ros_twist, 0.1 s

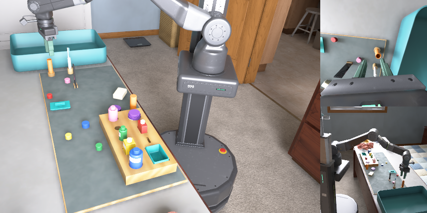R 56 -727 852, 0 1 -100, -77 -64 -1, 39. Base. Camera 1246 -162 1400, -83 -3 -55, -8 99 8

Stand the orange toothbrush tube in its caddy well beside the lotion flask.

twist: {linear: {x: -0.032, y: -0.034, z: -0.045}, angular: {x: 0.02, y: -0.01, z: 0.02}}
gripper: {position: 0.039}
cmd_vel: {linear: {x: 0.000, y: 0.000}, angular: {z: 0.00}}
